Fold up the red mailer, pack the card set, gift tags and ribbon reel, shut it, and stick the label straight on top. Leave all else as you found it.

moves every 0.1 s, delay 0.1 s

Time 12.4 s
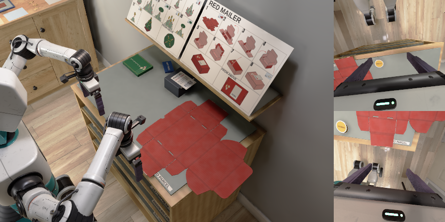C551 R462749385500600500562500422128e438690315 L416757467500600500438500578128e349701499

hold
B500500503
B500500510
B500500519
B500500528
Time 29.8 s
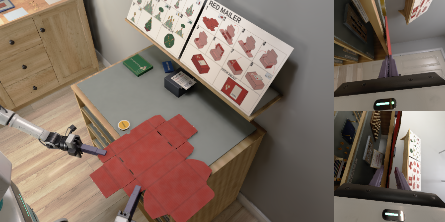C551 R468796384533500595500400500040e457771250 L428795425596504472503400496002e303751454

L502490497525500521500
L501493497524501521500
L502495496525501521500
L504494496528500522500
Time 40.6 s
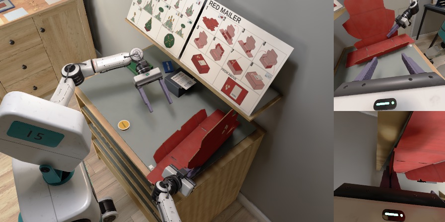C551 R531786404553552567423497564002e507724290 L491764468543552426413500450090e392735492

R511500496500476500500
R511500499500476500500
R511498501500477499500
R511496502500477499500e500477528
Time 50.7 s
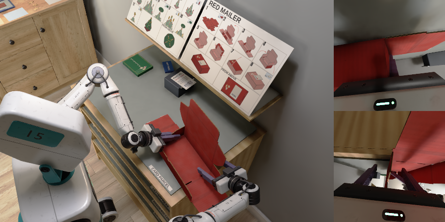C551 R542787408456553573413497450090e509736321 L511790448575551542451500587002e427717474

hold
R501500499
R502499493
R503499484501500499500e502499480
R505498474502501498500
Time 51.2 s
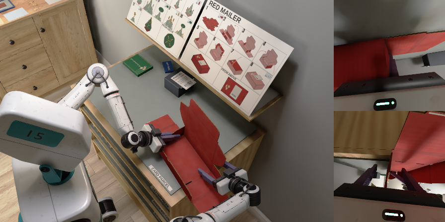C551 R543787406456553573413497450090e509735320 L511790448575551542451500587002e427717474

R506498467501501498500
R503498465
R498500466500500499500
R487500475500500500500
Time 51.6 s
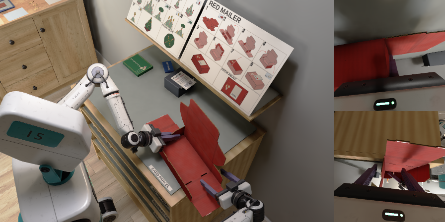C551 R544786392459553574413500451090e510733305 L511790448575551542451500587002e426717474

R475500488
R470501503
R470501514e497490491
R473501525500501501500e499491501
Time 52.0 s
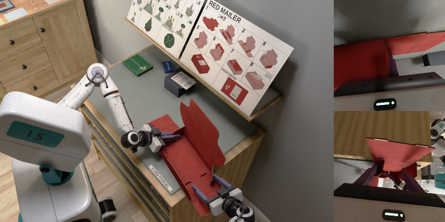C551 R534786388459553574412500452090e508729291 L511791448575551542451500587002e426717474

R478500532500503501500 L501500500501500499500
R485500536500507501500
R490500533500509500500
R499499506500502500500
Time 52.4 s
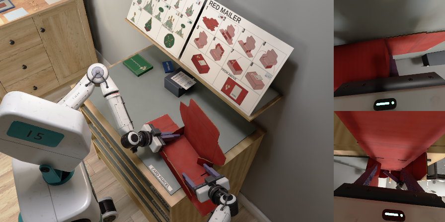C551 R526787402465553577409499459090e508726293 L510790448575551543450500587002e426717474

R508498476500492500500
R515493461500491500500e498502490
R516487459500494500500e495496485
R515482459
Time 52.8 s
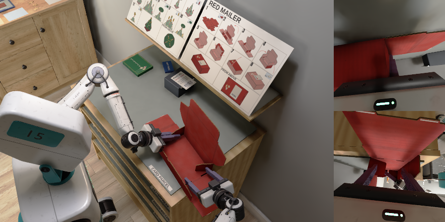C551 R529784392459553575412499453090e508726291 L511790448575551543451500587002e426717474

R512484459501499499500e493501474
R503491461e491503470
R492501468e490504471
R483513487e493504481
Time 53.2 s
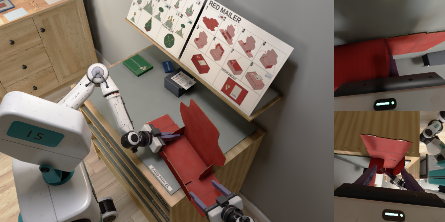C551 R532779375459553575413501451090e504726280 L511790448575550542451500587002e426717474

R481521507
R495518521
R511509529
R513505533
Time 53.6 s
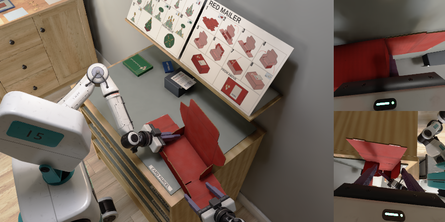C551 R528786379459553574413501451090e503728277 L511790448575551542451500587002e427717474

R506503534
R494501535500500500500 L501500499
R484500536500498500500e505497524
R476500533500492500500
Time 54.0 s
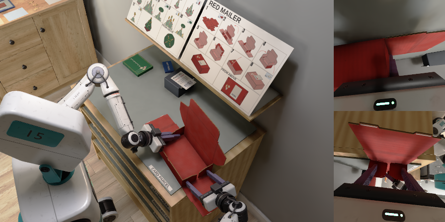C551 R529787394457553573414500450090e508730290 L511791448575551543450500587002e427717474

R474499528500489500500
R492500507500498500500
R515499484500508500500
R526494472500510500500
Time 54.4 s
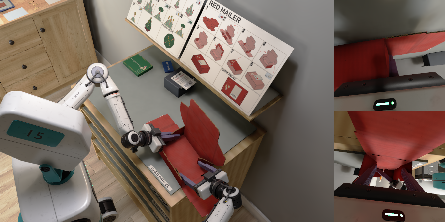C551 R523787401453553570417500444090e509730299 L511791448575551542451500587002e426717474

R525490470500507500500e496494479
R523486469499503499500
R522483466498501498500
R520486462494500497500
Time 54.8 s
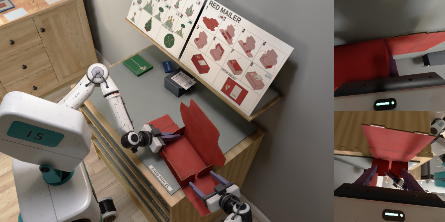C551 R534781387459554574413501451090e507727289 L511790448575551542451500587002e426717474

R518491459489500494500
R517494456484500491500
R517496455482499490500
R514498462485499492500e495490493
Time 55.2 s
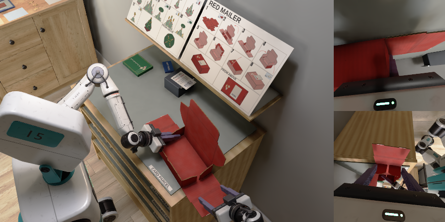C551 R542777368466570562413501452090e504721283 L511790448575551542451500587002e426717474

R510499473489500494500e497497493
R505500486493500497500
R501500496
hold
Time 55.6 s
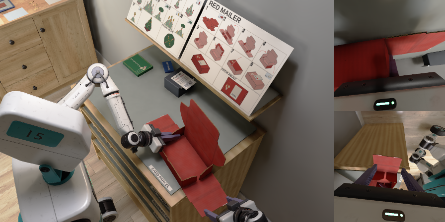C551 R545777358471581552413500451090e503718281 L511790448575551542451500587002e427717474

hold
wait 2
R502504498499500499460 L500500501499500498500
R504508495 L500500501497500497500
R504510494498500499500 L500501501496500497500
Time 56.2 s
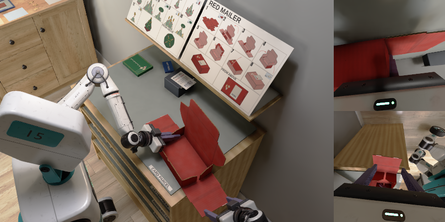C551 R546778358472581551413500451090e503718281 L511790448575550542451501587002e426717474

R504509494498500499500 L500501501496500497500
R504510495498500499500 L500500501496500496500
R504512496498500499500 L500500501496500496500
R502519499
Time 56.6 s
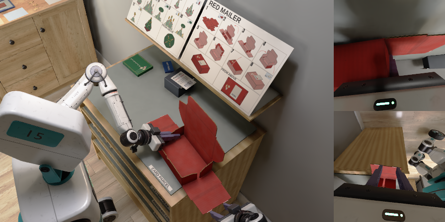C551 R547782355473583549413500451050e503719281 L511790448577550539451508587002e424718476

R499524503501500500500
R493520511507500503500 L500501500500500499500
R488512521512500507500
R485505528514500509500
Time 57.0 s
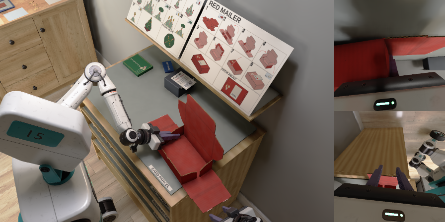C551 R546790357471581552413501451050e504724281 L511790448578551538451511586002e423719477

R482500532515500509500
R480497534515500508500e502512502
R480496534513500507500
R481493532509499504500 L503500495500500499500
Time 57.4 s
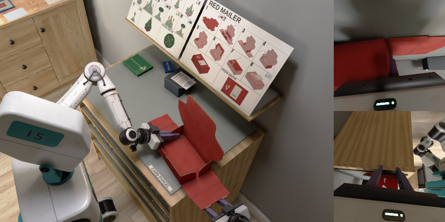C551 R540791369462564567413500451050e505731281 L510791449577551539451509587003e422718477

R482486531507497499500 L504500491501501499500
R488487521507492490500 L502501497503500500500
R494487510511486482500 L501501499504500502500
R497489506513482477500 L501501499505500502500
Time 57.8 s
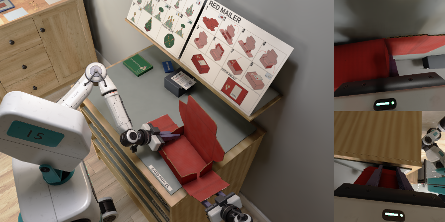C551 R533786380460557572418512444050e506732282 L510790448577550539451507587002e424718476

R497491505514480475500 L501501499506500503500
R498492503514479474500
R499493502514479474500e500501500
R498494502514479475500 L500501502503498501500
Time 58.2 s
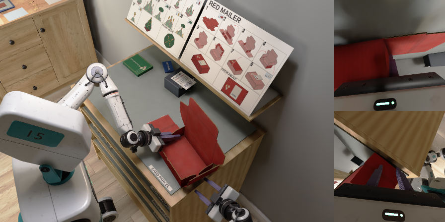C551 R532783382460558571445547431050e506733282 L511790447576550540452503588002e425717475

R497494504513479475500
R495493507512480475500
R493492511511481477500
R490491517510483480500e502497507
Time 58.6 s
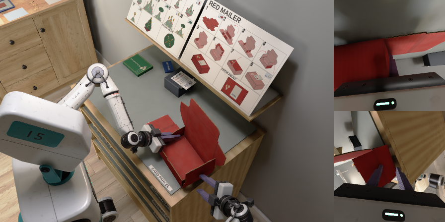C551 R531780384461559570490573433050e506734282 L511790447576550542451501587002e426717474

R487491521508485483500e502494509 L500501501501500500500
R489492520506489486500
R491493516505492491500
R493497510503495496500
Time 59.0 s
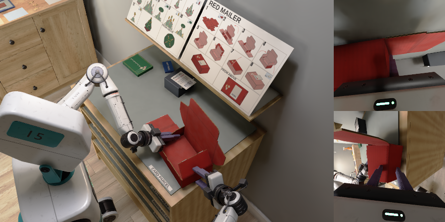C551 R527776392462561569528579445050e507732286 L510791448575551542451501587002e426717474

hold
hold
hold
R498503503494501497500
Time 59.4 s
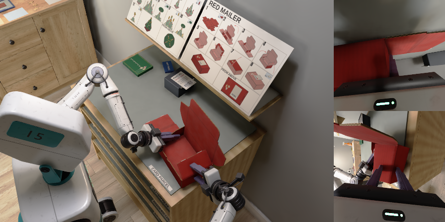C551 R526775394461561569531579448050e507732287 L510791448575551542451500587002e426717474

R497504504487501493500
R496505506480501490500
R496507506476502486500e499462532
R498508505476503482500e495459532
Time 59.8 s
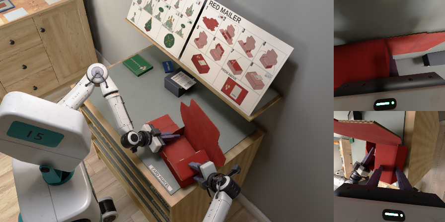C551 R524776395468575558538566435050e508725292 L511791448575551542451500587002e426717474

R498508504478504479500e491460532
R500510504481505477500
R502512505484505476500
R507516507490505475500
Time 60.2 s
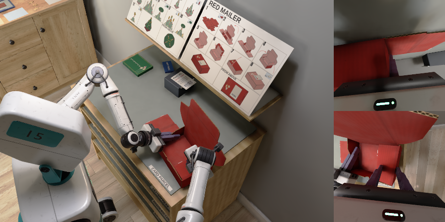C551 R524779397497596529549527417050e504708305 L510791448575551542451500587002e426717474

R513519508496504473500
R518519509505503472500
R522516509512502473500
R525512505515501475500
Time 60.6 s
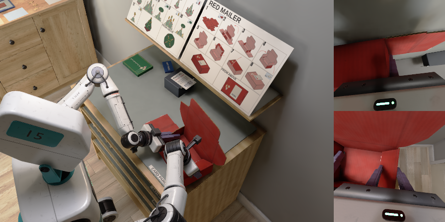C551 R530786400543588523549499413050e497697316 L511791448575550543450500587002e427717474

R527508502515500477500
R523504501512500480500e512518496
R518502500509500484500e516527494
R511500501506500490500e511520495
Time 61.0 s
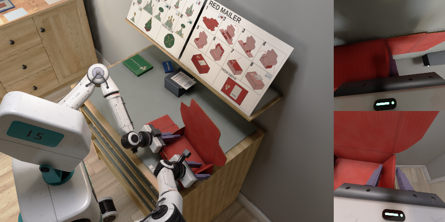C551 R539789401565566536549500413050e500700316 L511791448575551543451500587002e427717473

R505500500
L500500501
hold
R502500500500501500460
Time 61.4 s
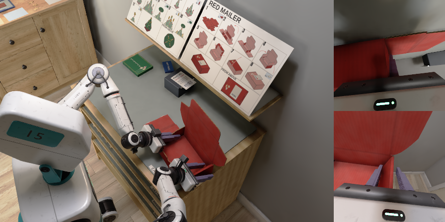C551 R541789401571559540549500413050e503706314 L511791447575551543451500587002e427717473

R501500500500500500460
R500500500500500500460
hold
R501500499499501499472
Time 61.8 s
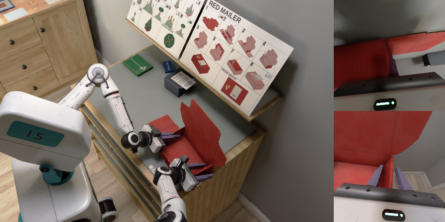C551 R541789401570559540549501413036e503706314 L511790447575550542451500587002e427717473

hold
R501502500499500500500
hold
hold
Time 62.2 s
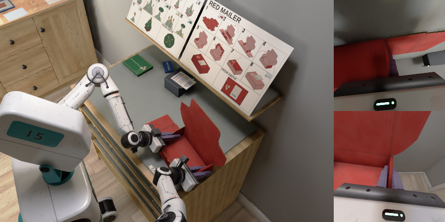C551 R542789401571558541549501413012e503706313 L511791448575551543451500587002e427717474

R499501501499501500497
hold
hold
hold
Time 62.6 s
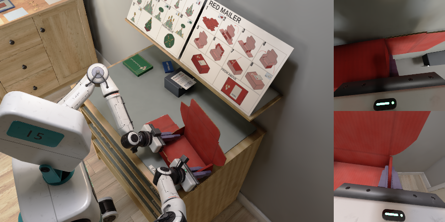C551 R542789401571558540549500413009e503706314 L511791448575550542451500587002e426717474

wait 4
R499504502
R500507502501500500500e505511500
R500510502501500499500e507517500
R500514501e507518502
R501517502501501498500e507518504
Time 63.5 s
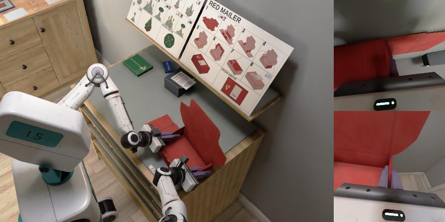C551 R542789401571557540549500413009e504708313 L510790448575550543451500587002e427717474

R501520502501501498497
R500520501501501499500
R500520501
hold
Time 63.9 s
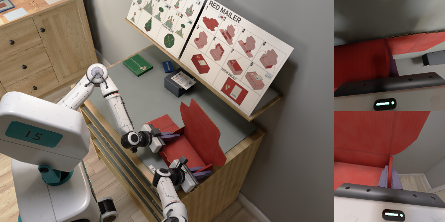C551 R542789401572556541549500413009e505710312 L510790448575551543450499587002e427717474

hold
hold
hold
R500510501 L502501500500500499540
R500503501 L502501500500500499540
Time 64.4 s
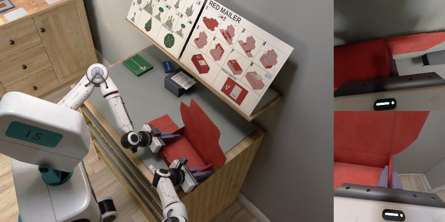C551 R542789401573555541549500413009e505711312 L510790448575551543450500587002e427717474

R499501501 L501501500500500499540
L500499499500500500540
L496492498500500500540
L492482496501500499540
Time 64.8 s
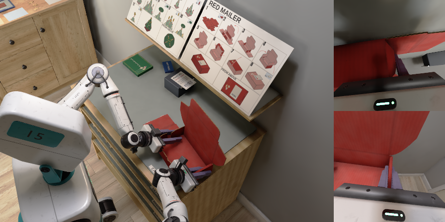C551 R542789401573555541549500413009e505710312 L511790448575551542451500587044e426717474

L486473493499499500526e490480499
L483468492496498501500e484476500
L482472495489495503500
L482480499481491505500
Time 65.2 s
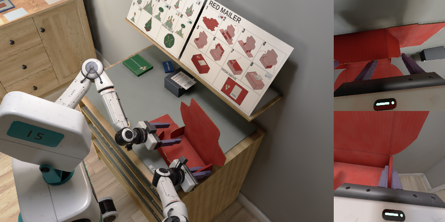C551 R542789401573555541549500413009e505711312 L505779445575552542450502586090e422709474

L483489503472487508500
L484495505465485510500
L484497505460483511500
L484497505459482511500
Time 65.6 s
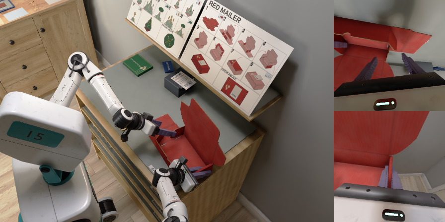C551 R542789401573555541549500413009e505711312 L497773446561574529434527570090e407708481

L484498504459482511500
L485500502459483511500
L486503502459483511500
L487505502459482511500e479524510
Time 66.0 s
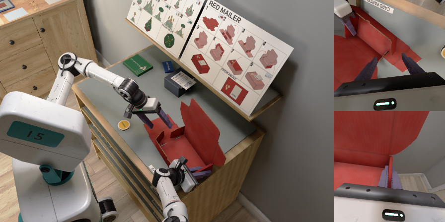C551 R542789401573555541549500413009e505711312 L490772448543590490414544524090e394716489

L488507501459482511500e480524508
L489509501460483511500e481525506
L490510502460483511500
L492510502462484511500
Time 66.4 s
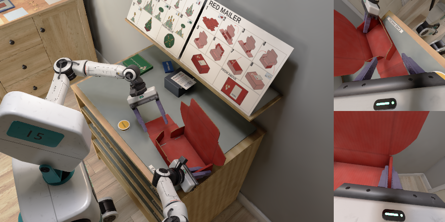C551 R542789401573555541549500413009e505711312 L485775449537577448407528475090e385727492

L497518501472488507500
L505525498484493504500
L518521499493497502500
L530513501
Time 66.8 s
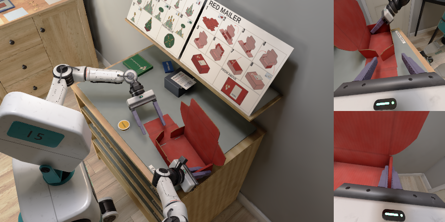C551 R542789401573555541549500413009e505711312 L484783449541554427412501452090e382737493

L534507497
L533503490
L528501479501501500500e528498495
L522501469501503500500e526497493
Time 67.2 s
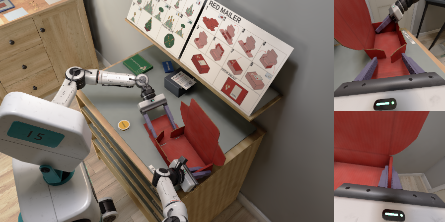C551 R542789401573555541549500413009e505710312 L499786446541553426412500452090e399739491

L515500462500507500500e528498492
L510500463500511500500e528500490
L502500490500503499500e507501498
L494499520500493499500e481500507
